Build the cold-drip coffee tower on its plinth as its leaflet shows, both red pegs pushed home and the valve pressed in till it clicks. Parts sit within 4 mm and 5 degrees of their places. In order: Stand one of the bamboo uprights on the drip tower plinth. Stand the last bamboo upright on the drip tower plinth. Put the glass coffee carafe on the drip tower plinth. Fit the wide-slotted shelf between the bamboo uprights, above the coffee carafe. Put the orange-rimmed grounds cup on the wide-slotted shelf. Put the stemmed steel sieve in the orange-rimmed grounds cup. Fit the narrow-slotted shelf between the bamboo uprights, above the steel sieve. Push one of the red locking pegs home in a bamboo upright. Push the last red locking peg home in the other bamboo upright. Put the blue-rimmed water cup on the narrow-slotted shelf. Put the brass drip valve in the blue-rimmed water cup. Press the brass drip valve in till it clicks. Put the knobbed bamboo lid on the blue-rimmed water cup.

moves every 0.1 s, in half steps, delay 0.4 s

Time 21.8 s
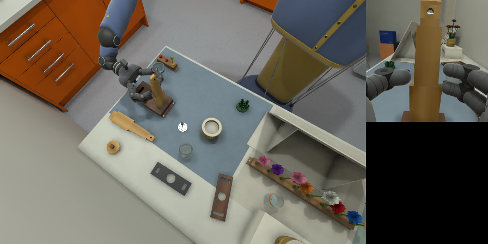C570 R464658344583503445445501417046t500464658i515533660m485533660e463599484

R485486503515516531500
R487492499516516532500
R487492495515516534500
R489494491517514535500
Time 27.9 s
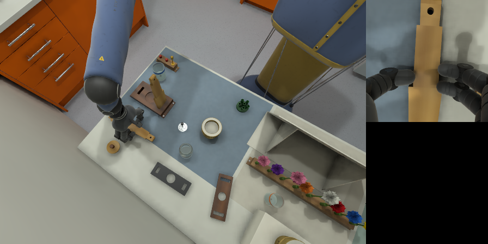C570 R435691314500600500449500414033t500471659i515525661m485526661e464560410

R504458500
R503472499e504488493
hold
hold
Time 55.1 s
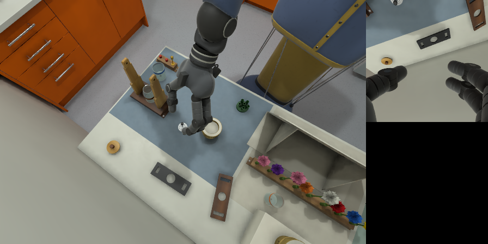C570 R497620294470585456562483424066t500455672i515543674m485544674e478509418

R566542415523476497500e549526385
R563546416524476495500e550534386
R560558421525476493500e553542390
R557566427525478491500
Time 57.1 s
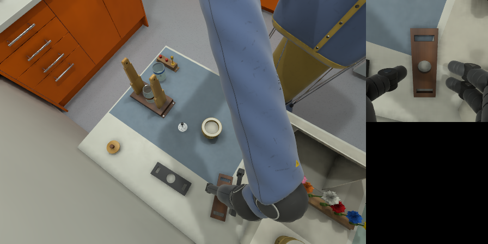C570 R534677244500600500595500468066t500455672i515543674m485544674e514544342

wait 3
R498514503500496500500
R494532506500492500500
R494546506500492500500
R498546503499494502500
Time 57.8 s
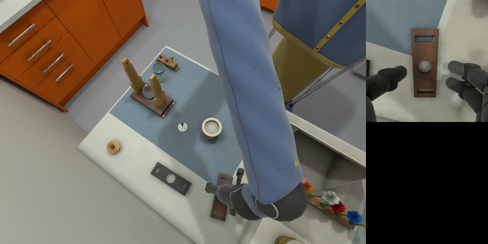C570 R533677244500600500595500468066t500455672i515543674m485544674e514544342

R501536503e505524491
R502524501t500502497i500498497m500498497
R503512499t500503500i500498500m500498500
R503508499t500502497i500497495m500497495
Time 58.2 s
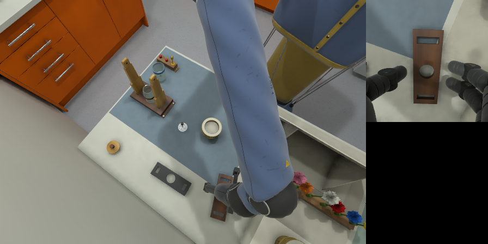C570 R532684245500600500596500472066t500455672i515543674m485544674e513549342

R502506501t500502497i500501500m500499500
R502506501t500502499i500499499m500498499
R502504501t500500498i500498495m500498495
R502506501t500503494i500495493m500496493
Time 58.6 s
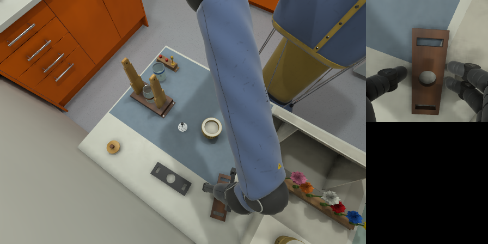C570 R532689245500600500596500473062t500457671i515542672m485542672e513552341

R502506501t500503493i500496493m500497493
R502504501t500503494i500496493m500496493
R502502501i500496495m500496495
Rt500501498i500496497m500496497
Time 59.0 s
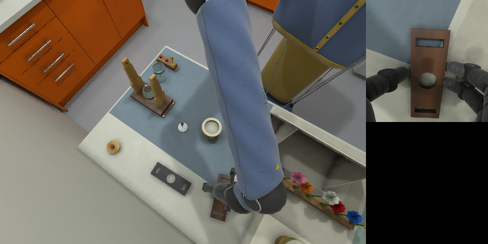C570 R532691245500600500596500473057t500459669i515539668m485539668e513553341

Rt500501497i500496499m500501500
Rt500499503i500499500m500499500
R503496499t500501504i500498499m500498499
Rt500503503i500497498m500496498
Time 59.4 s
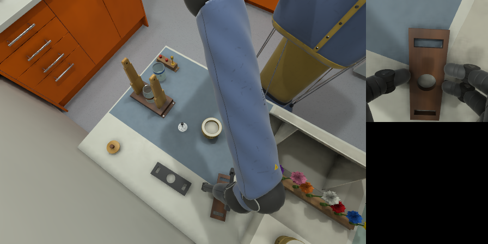C570 R532692245500600500596500473049t500463661i515534660m485534660e513553341

Rt500502501i500498499m500498499
R502498501t500503498i500497500m500497500
R502496501t500502497
R502494501t500502497i500497500m500498500
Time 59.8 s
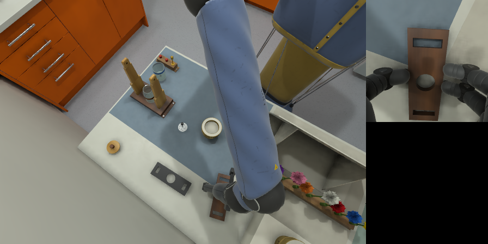C570 R532692245500600500596500473048t500462663i515533660m485533660e513553340

Rt500502497i500497500m500497500
Rt500502498
R502496501t500505497i500495499m500495499
R502494501t500505498i500495499m500495499
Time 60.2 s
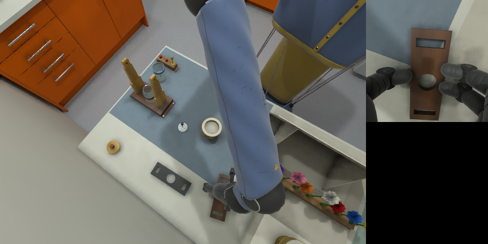C570 R532692245500600500596500473041t500466661i515529660m485529659e513553341

Rt500505500i500496501m500496501
R503494499t500504501i500496501m500497501
Rt500503501i500496501m500497501
Rt500504500i500495500m500496500
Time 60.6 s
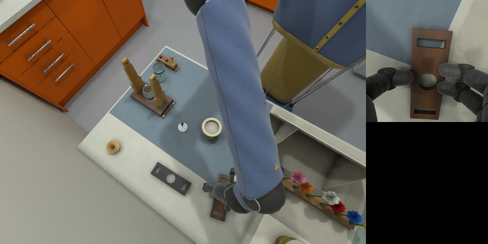C570 R532691245500600500596500473032t500470658i515525659m485525659e513553341

R502494501t500504500i500495500m500496500
R502492501t500504500i500495500m500496500
R502482501t500504500i500495500m500496500
R502472501t500504500i500495500m500496500
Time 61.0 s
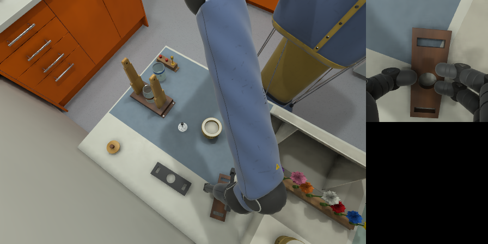C570 R532691245500600500596500473024t500474659i515520660m485521660e513553341

R502464501t500504500i500495500m500496500
R502466501t500504500i500495500m500496500
R502478501t500504500i500495500m500496500
Rt500505500i500495500m500496500
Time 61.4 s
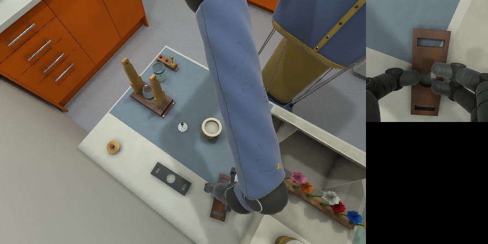C570 R532688245500600500596500473014t500479659i515514660m485517660e513550341

Rt500505500m500496500
Rt500505500m500496501
Rt500497499i500509500m500505500
R503496502t500487500i500517500m500514500
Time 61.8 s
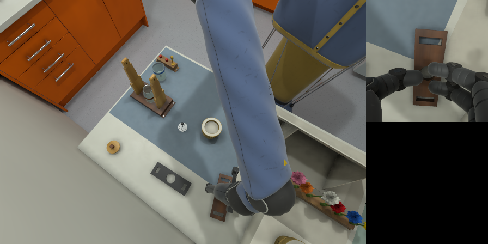C570 R532683245500600500596500473004t500484659i515509660m485512660e513548342

R503494502t500478500i500523500m500517500
R502492501t500478506i500528511m500527511
R503492499t500481512i500521513m500522513
R503494499t500488512
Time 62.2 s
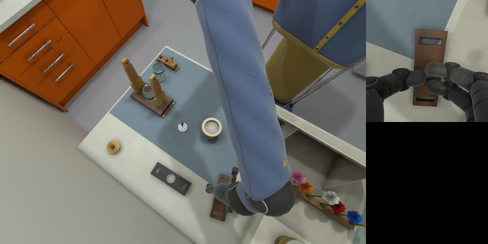C570 R532683245500600500596500473009t500483658i515514660m485514660e513548342

Ri500506505m500507505
R502496501t500498503
Rt500499501
hold
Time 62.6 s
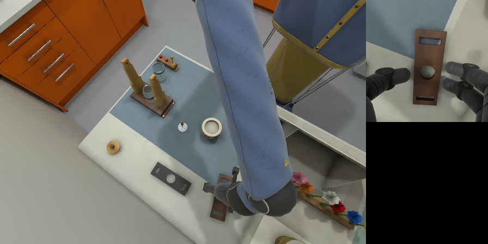C570 R532682245500600500596500473060t500458669i515541672m485541672e513547342

Rt500500499
hold
Rt500499500
hold
